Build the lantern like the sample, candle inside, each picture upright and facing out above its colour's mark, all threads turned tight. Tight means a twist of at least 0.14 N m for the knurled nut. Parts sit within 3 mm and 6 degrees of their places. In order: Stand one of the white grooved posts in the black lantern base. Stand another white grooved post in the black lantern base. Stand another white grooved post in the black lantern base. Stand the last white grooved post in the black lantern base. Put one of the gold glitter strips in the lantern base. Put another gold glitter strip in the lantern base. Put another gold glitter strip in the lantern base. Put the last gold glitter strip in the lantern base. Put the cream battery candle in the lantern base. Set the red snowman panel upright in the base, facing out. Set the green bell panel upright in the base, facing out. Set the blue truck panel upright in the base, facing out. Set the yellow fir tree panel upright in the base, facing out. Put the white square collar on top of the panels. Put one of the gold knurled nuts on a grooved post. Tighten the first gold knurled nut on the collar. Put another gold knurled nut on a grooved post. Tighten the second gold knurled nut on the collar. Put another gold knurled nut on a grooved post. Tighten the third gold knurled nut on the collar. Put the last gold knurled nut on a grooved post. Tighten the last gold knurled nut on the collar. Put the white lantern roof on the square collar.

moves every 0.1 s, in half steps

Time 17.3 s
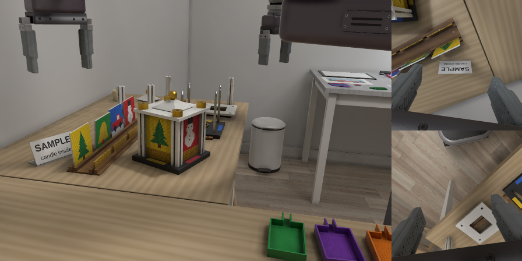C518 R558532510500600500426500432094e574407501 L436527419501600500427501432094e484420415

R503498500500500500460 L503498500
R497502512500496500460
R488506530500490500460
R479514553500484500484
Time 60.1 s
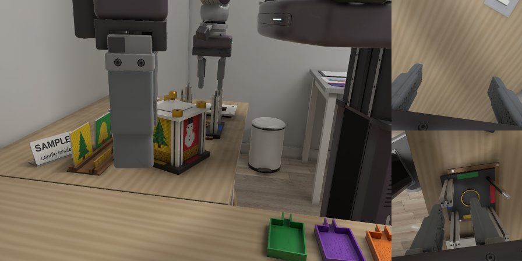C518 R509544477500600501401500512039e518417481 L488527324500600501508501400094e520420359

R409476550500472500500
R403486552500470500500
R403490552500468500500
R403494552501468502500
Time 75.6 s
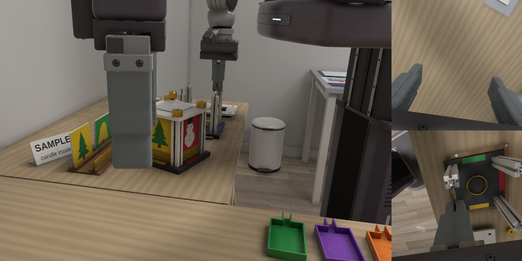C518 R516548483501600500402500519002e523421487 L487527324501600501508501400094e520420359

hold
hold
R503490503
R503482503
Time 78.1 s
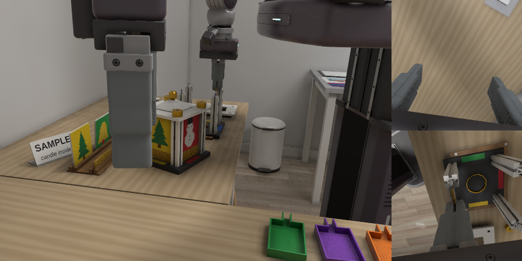C518 R516547483501600504402500519002e526421486 L487527324501600501508501400094e520420359

R503504503496500501500
R501504504
hold
hold
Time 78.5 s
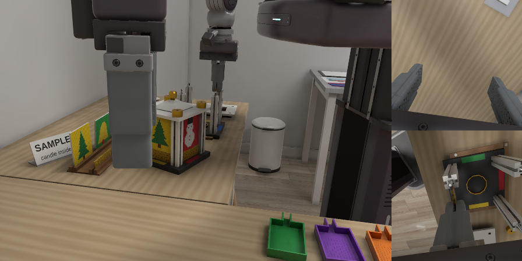C518 R516549483501600502402501520002e524422487 L487527324501600501508501400094e520420359

hold
R501522502
R501544502
R503550503
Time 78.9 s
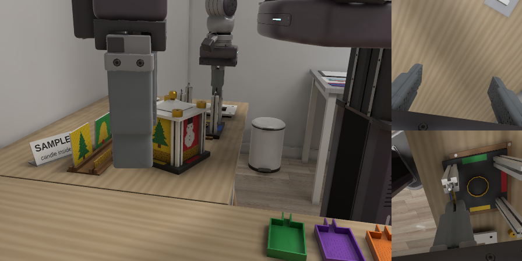C518 R516553483501600502402501520002e524427486 L487527324501600501508501400094e520420359

R503542503
R501540502
R500538500
R500538500499500498500
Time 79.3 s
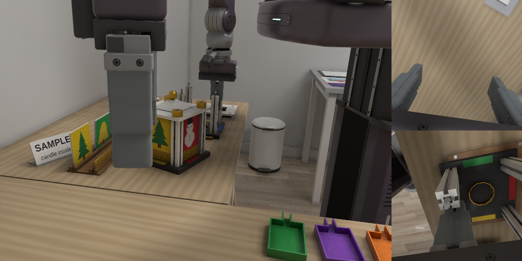C518 R516563483501600502402501520002e524436486 L487527324501600501508501400094e520420359

R498524501
R500508503
hold
R500498500
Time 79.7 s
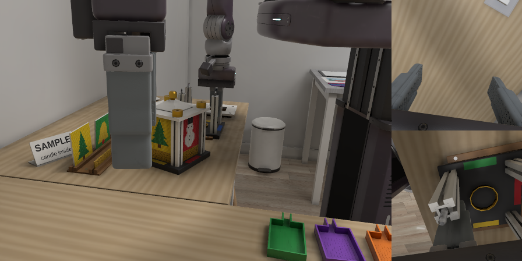C518 R516566483502600502402502520002e522439486 L487527324501600501508501400094e520420359

hold
R500498500500500500511
hold
hold
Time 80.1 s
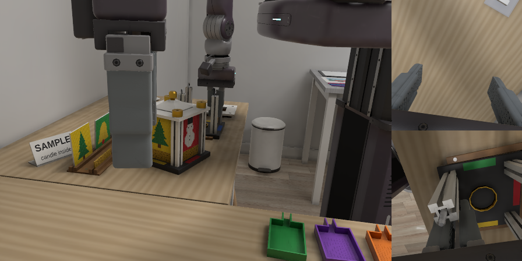C518 R515566483502600502402502520013e522439486 L487527324501600501508501400094e520420359

R503500503
hold
hold
hold
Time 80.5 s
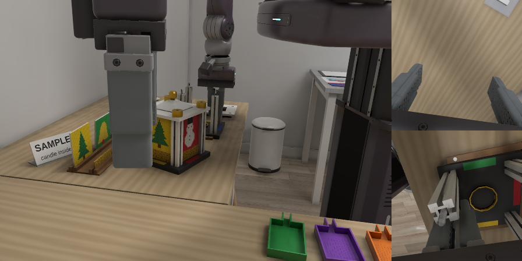C518 R515566483502600502402502520013e522439486 L487527324501600501508501400094e520420359

R501476502500500500503
R503450503
R503422503
R498406501
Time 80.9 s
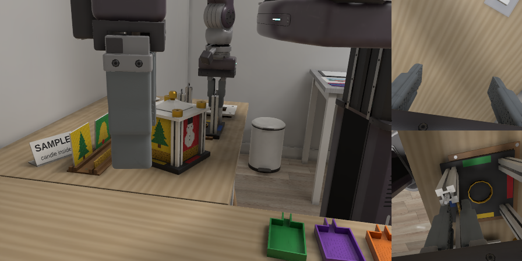C518 R515557483502600502402501520016e522430486 L487527324501600501508501400094e520420359

R477412488
R452430475
R428458465
R416482460500500500500e415482458 Le500500500
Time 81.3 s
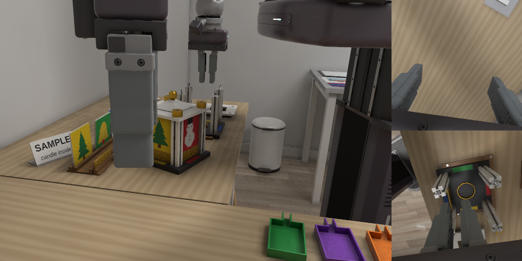C518 R506541478502600502402501520016e514415482 L487527324500600501508501400094e520420359

R411496453e426500462 Le502500499
R409500450498500501500
R411498443
R416498437
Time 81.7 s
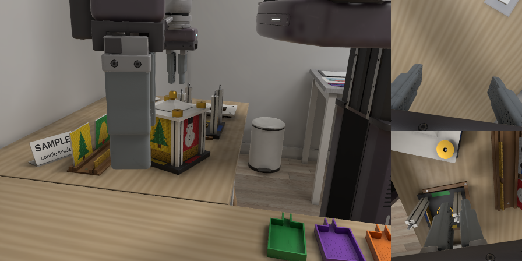C518 R486541468502600502402501520016e503416475 L487527324501600501508501400094e520419359

R421498430
R423498423
R431498417
R437500415497500503500
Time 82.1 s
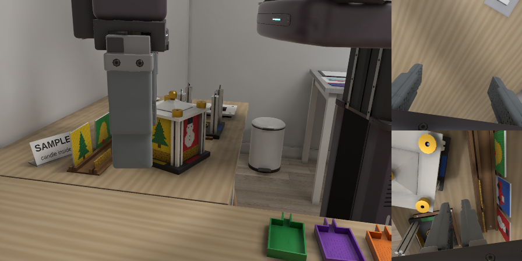C518 R470541451502600502402501520016e500423468 L487527324501600501508501400094e520419359

R441510414
R447524415
R453542419
R458560426
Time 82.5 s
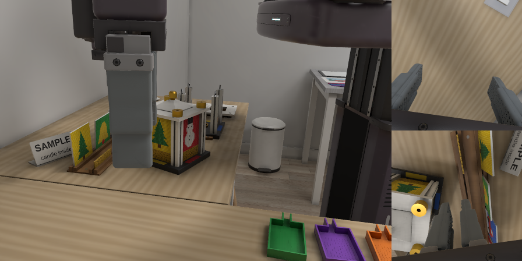C518 R460545436501600501402501520016e496437460 L487527324501600501508501400094e520419359

R467574434
R476578445
R484566461
R491546476
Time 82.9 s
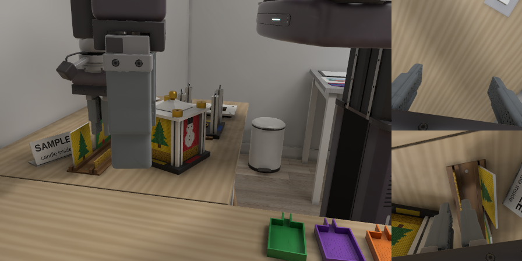C518 R453562421502600501402502520016e495460454 L487527324501600501508501400094e520419360

R496522488
R500508497497498503500
hold
hold
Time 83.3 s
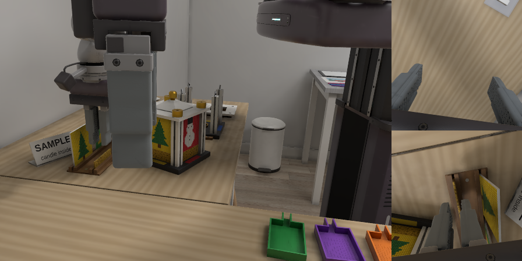C518 R452565420501600500402501519016e495464453 L487527324501600501508501400094e520419359

R500512503500502503500
R500526503
R503536503501500502500
R503536503
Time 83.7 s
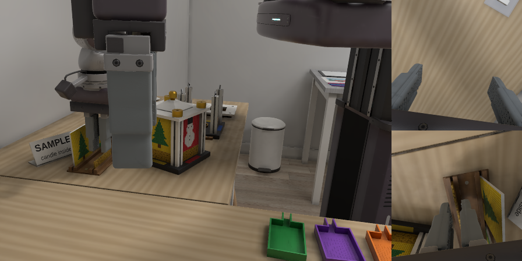C518 R452570420500600501402500519016e495468453 L487527324501600501508501400094e520419359

R503530503
R501518502
R501508502
hold
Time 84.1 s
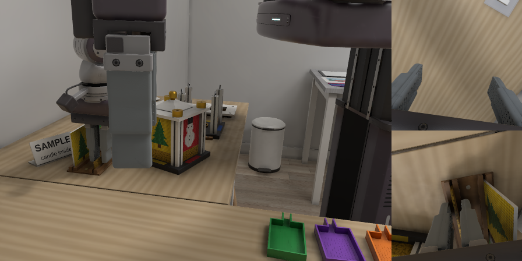C518 R452575420500600501402499519016e495474453 L487527324501600501508501400094e520419359

hold
hold
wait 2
R503496503
hold
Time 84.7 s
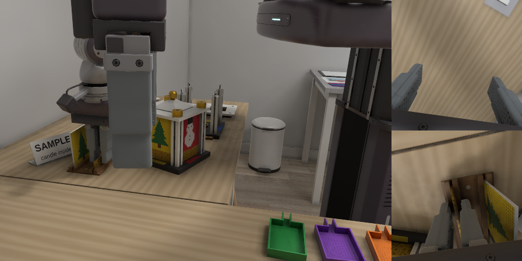C518 R452574420499600501402499519016e495474453 L487527324501600501508501400094e520419359

hold
hold
R504498502500500500484
hold
hold
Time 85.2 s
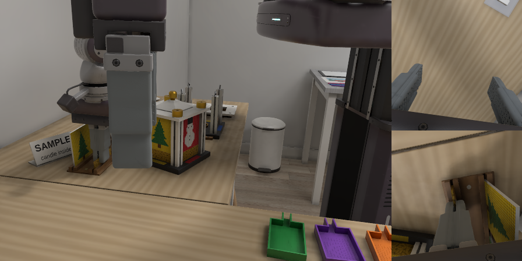C518 R452574420500600501402499519002e496474453 L487527324501600501508501400094e520419359

hold
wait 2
R503474503
R503450507500498500500
R514432530500482500500
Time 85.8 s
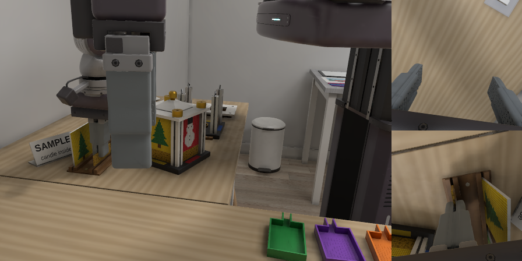C518 R452570420499600501402499519002e495468453 L487527324501600501508501400094e520419359

R527430556500466500500
R536432574500456500500
R541436583502452499500
R540440586502450499500
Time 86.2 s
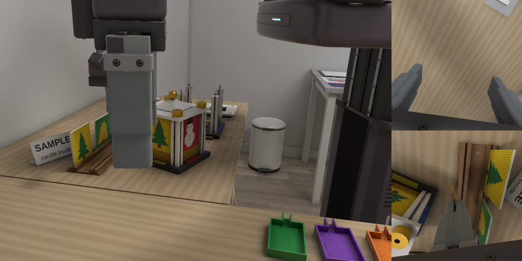C518 R458556433498600499401498490002e495444459 L487527324501600501508501400094e520419359

R540442586503448497500
R542444584503448497500
R545448585502448499500
R552456587502446499500
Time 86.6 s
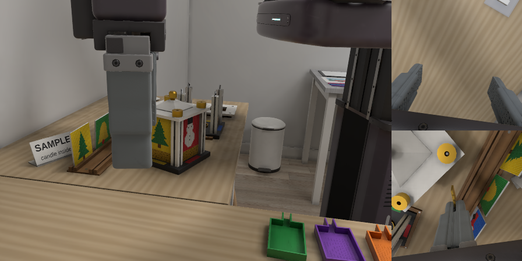C518 R467545450498600499411498454002e498426468 L487527324501600501508501400094e520419359

R559466586502446499500
R568480581503446497500
R579492575503446497500e511466530 Le500502497
R588498562502448499500
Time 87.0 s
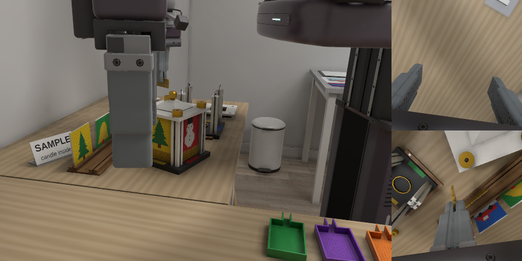C518 R480540467499600500435499424002e502416477 L487527324501600501508501400094e520419359

R596500549500448497500
R597504538502448499500
R592510529502450499500
R568516517502460499500
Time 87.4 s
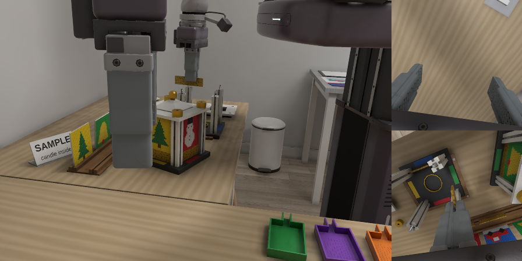C518 R500541475499600500468500405002e506414477 L487527324501600501508501400094e520419359

R537518508500472497500
R515514506499486498500
hold
hold
